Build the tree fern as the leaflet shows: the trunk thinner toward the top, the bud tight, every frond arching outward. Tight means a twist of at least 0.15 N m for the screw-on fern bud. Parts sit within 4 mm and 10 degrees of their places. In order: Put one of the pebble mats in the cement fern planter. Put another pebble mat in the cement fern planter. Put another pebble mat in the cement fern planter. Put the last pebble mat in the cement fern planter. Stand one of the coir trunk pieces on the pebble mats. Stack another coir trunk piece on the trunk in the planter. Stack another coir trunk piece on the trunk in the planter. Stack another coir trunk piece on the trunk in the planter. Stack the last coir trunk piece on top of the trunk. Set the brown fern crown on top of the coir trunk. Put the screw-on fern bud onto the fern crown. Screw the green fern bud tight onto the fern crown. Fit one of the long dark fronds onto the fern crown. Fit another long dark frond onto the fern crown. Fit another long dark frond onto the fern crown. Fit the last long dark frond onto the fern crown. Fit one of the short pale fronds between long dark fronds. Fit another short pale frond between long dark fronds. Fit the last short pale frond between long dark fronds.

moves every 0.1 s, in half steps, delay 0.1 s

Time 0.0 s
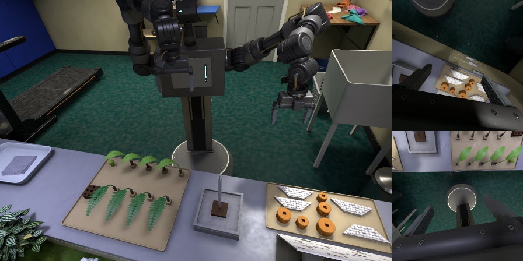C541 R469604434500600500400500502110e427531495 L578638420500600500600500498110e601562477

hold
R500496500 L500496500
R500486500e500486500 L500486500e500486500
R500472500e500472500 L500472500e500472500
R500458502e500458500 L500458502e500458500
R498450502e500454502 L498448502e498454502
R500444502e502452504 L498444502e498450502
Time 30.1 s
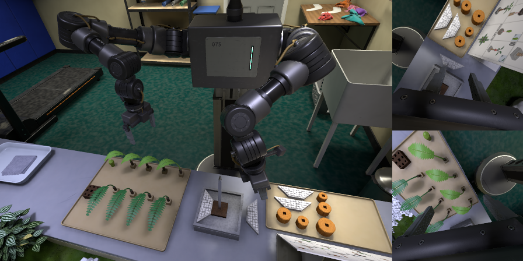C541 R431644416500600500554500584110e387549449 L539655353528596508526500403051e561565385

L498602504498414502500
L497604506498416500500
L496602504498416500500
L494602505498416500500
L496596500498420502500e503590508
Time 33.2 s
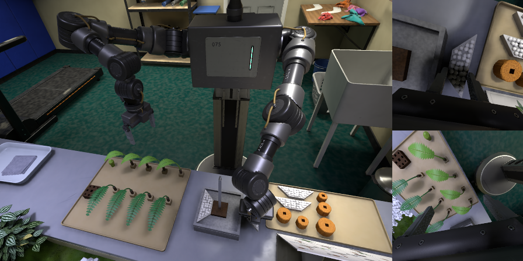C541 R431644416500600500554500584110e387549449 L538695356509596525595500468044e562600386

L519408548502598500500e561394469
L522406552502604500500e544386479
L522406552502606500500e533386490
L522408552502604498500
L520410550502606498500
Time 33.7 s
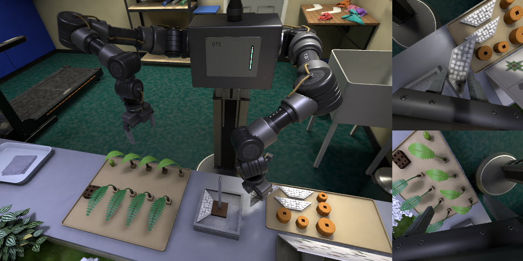C541 R431644416500600500554500584110e387549449 L543673368525596509538499407044e574573381

L517408548502604498500
L517410548502604498500
L515408549502606498500e521396522
L514410551502606498500e527400525
L509414549502604498500e529406529
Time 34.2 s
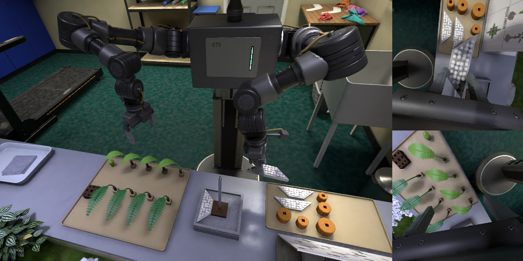C541 R431644416500600500554500584110e387549449 L546653378524596488459499409044e578554384

L505428542502602498500e535426526
L496448533502604500500e533444523
L486476520502604500500
L473508507500604500500
L459540490500604500500
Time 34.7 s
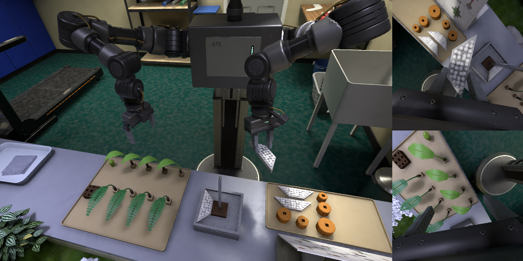C541 R431643416500600500554501584110e387549449 L544641386505596473401500483044e587539388

L447566480500604500500
L443584472500604500500e524590465
L442592470500606502500e527598469
L442592470498604502500e521594476
L443592472498604502500e512590481
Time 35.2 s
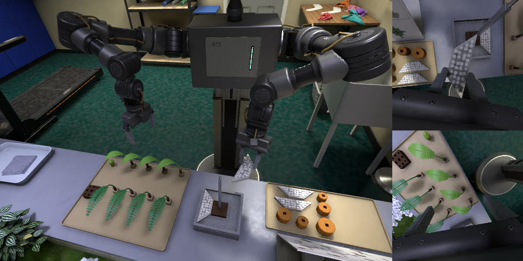C541 R431644416500600500554501584110e387549449 L530660380482596480425500566044e592560381

L443592474498604502500e494582487
L443592474500604502500e481578490
L445590474500602502500e457568497
Re500500500 L451582477500594502500e444556500
L462564482500572502500e446544502
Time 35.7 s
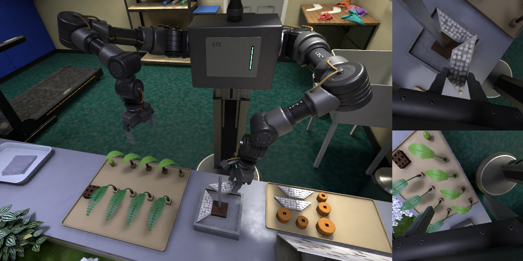C541 R431644416500600500554500584110e387549449 L517683374473596501501499600044e585578379

L475538489498548502500e464534500
L490522497498524500500e482522502
Le496506500
hold
hold
